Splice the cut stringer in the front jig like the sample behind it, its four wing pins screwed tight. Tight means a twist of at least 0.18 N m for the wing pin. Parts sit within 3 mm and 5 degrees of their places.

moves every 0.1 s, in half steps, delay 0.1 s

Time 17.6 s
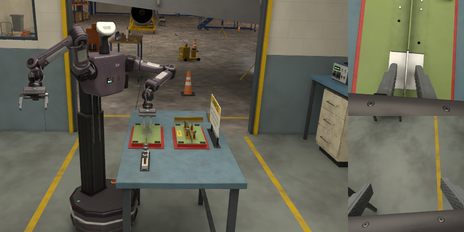C518 R323632675516560421402499479110e367546746 L463691781502590458400500494028e496614876

L544454558509468504500
L554468565508466503500
L556478569508466503500
L557482570506466502500
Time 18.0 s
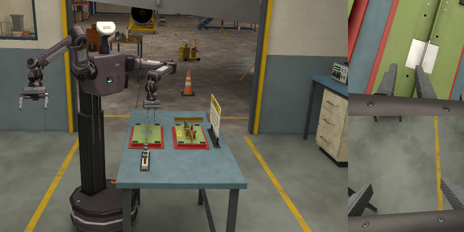C518 R323632675516560421402499479110e367546746 L472682792508593463404498472028e497609884

L557486570506464502500e496482555
L557490570506464502500e494470551
L557494570506466499500e490474550
L557494570504466498500e488490553
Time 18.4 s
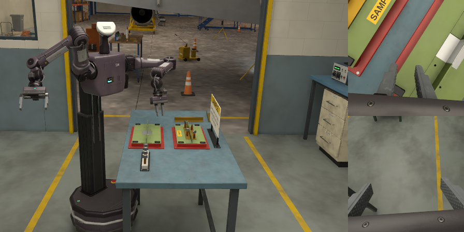C518 R323632675516560421402499479110e367546746 L485679807516594471415498447028e496605897

L558496573503464500500e485486554
L558500573503464500500e483478550
L557500570502466497500
L557500570502466497500
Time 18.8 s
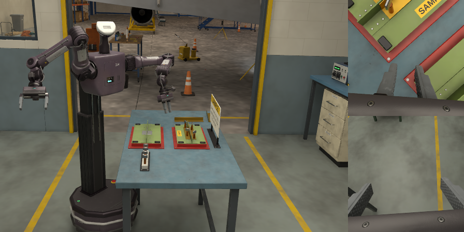C518 R323632675516560421402499479110e367546746 L498678823523595478433500426028e492601909

L557502570502464497500
L557506570501464496500
L556506572499466494500
L556506572499466494500
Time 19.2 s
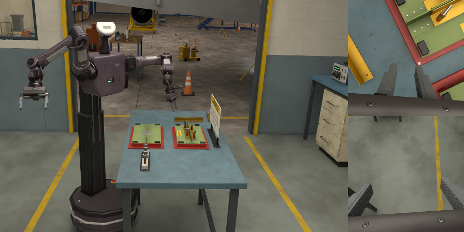C518 R323632675516560421402499479110e367546746 L513679840531594488458502409028e486603922

L557508570499466494500
L556512569498466493500
L554514568497466490500
L554516568497466490500
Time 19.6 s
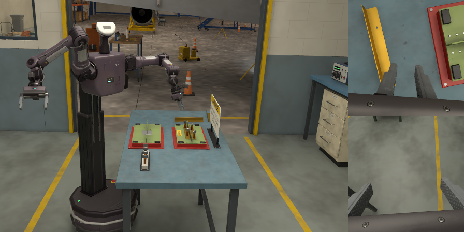C518 R323631676516560421402499479110e367546746 L524681854537593494480502402028e482604928

L549522564498468493500
L544526555498472493500
L530526537498482493500
L514522521498492496500
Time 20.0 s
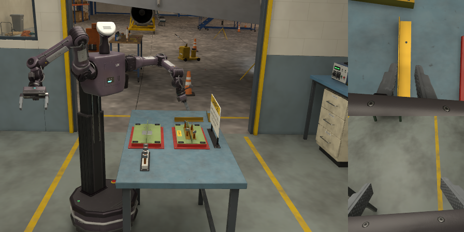C518 R323631676516560421402499479110e367546746 L535686868542591502505500400028e478606932

L504512508
hold
hold
hold
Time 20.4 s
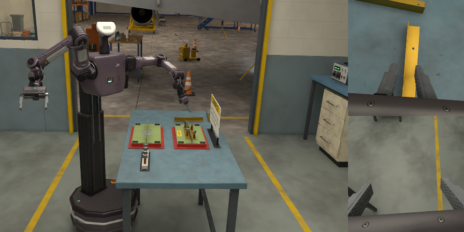C518 R323631676516560421402499479110e367546746 L537690870544590503508500400028e477606933

L499498502
L499504502
L496522502
L496542502
L496550502
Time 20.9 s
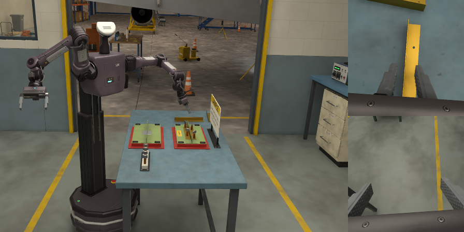C518 R323631676516560421402499479110e367546746 L537693870544590503508500400028e478607933

L496550502
L499540502501498498500
L499528502
L497512500500500500500
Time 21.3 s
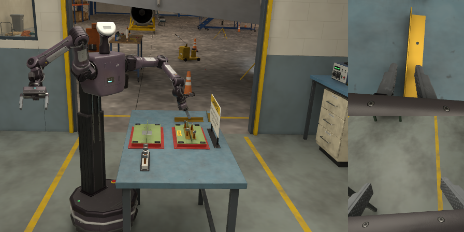C518 R323631676516560421402499479110e367546746 L537703870544590504509500400028e479609931

hold
L499498502
hold
L499500502500500500472
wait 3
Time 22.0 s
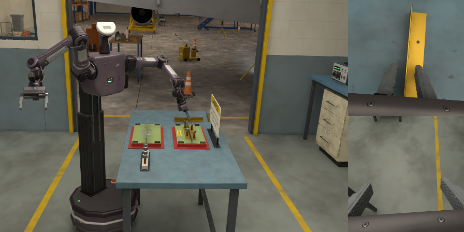C518 R323631676516560421402499479110e367546746 L537705871544590504509500400028e480609930

hold
hold
hold
hold
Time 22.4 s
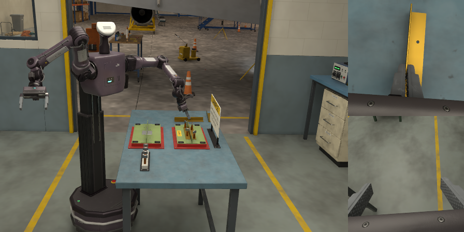C518 R323631676516560421402499479110e367546746 L537705871544590504509500400002e480609930

L499492502
L497472500
L492450494500504500500
L481432478500518500500
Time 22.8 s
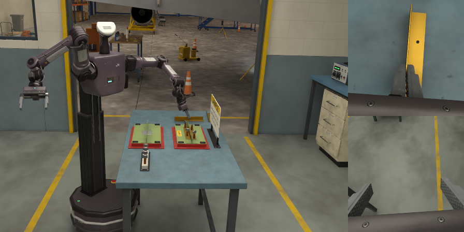C518 R323631676516560421402499479110e367546746 L537702870544590504509500400002e479609931

L468426463500528500500
L459430452500532500500
L452440444500534500500
L447448438500536500500e510486490
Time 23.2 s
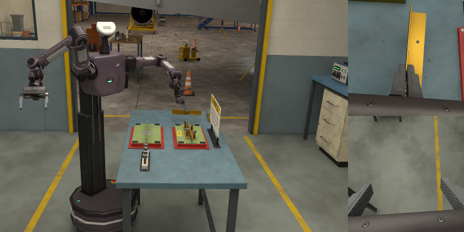C518 R323631676516560421402499479110e367546746 L529685861544590494487500401002e477606934

L443454432500536500500
L440462433500534500500
L436472432499534502500
L437476430499536502500
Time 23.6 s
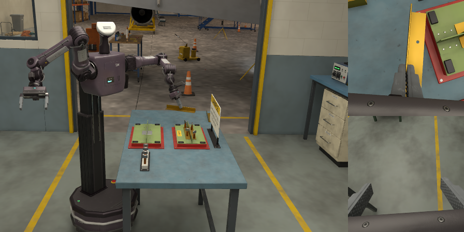C518 R323631675516560421402499479110e367546746 L518677848541590485464501407002e479604931

L436480429500536500500
L437484428498534499500
L435488426498534499500e532490447
L434494428499536502500e532484441
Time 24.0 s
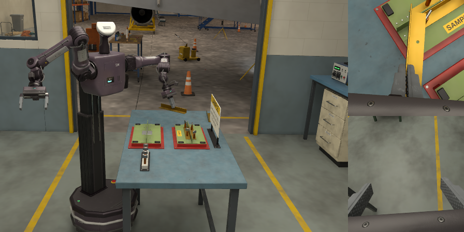C518 R323632676516560421402499479110e367546746 L504673832536590474440501420002e485603923

L433498430499536502500
L433502430500536500500
L433504430500534500500
L434508431499534502500
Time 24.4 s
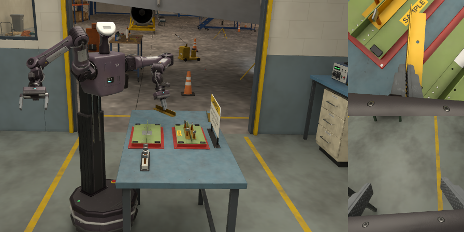C518 R323632675516560421402499479110e367546746 L490672815527590465420501440002e492601909

L434514431499536502500
L436518432498536499500
L435522434498534499500e510508423
L436528435499534502500e505508426
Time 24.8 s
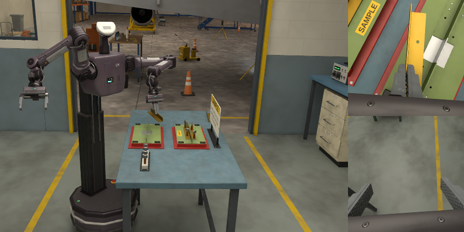C518 R323632675516560421402499479110e367546746 L476676799517590459407501463002e496602893

Re504500501 L441532438499534502500e502518431
L445536446500532500500
L455536456498526499500
L469528472497516500500
